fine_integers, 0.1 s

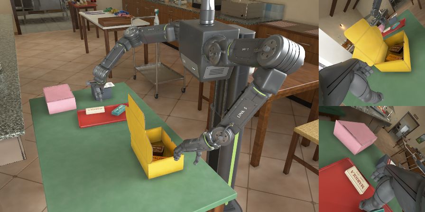R 530 -357 110, -5 7 -100, 19 -98 -8, 60, tips 13 3 105, 18 75 105, 4 75 105, -10 75 102, -22 74 92. L 276 369 153, 13 -11 -99, -75 64 -17, 52, tips 13 -7 105, 18 -72 105, 3 -72 105, -10 -73 102, -23 -75 92. Base. Camera 611 1112 796, -26 -85 -46, -96 29 0
52999,-35695,11038,-30500,-2936,696,5969,1274,297,10457,1777,7528,10529,375,7524,10515,-1010,7543,10189,-2206,7418,9183,27602,36902,15258,-12721,27809,-2388,5225,1252,-672,10453,1791,-7156,10549,304,-7157,10530,-1003,-7274,10193,-2339,-7460,9154,0,0,0

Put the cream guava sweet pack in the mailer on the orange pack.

55903,-39239,10565,-31330,275,47,5928,1267,322,10458,1780,7511,10530,375,7507,10513,-1006,7597,10185,-2274,7671,9072,27632,36894,15242,-12720,27816,-2395,5248,1262,-736,10449,1787,-7174,10549,307,-7093,10536,-1086,-7215,10193,-2327,-7459,9154,21,-12,-1
